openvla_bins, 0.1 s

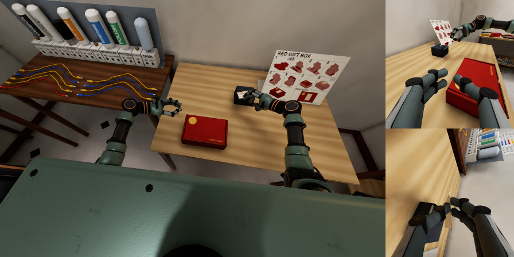R 311 -184 741, -57 -44 69, -23 -73 -65, 0, tips 0 -5 145, 12 7 146, -12 8 146. L -78 -115 697, 93 -8 37, 24 87 -44, 10, tips 0 15 145, 12 -12 147, -12 -12 147. Base. Camera 738, 0 -46 -89

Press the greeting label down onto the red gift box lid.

110 131 123 127 121 126 0 128 128 128 128 128 128 128 128 128 138 120 131 126 128 143 4 128 127 128 128 129 128 128 129 128 128 128 128
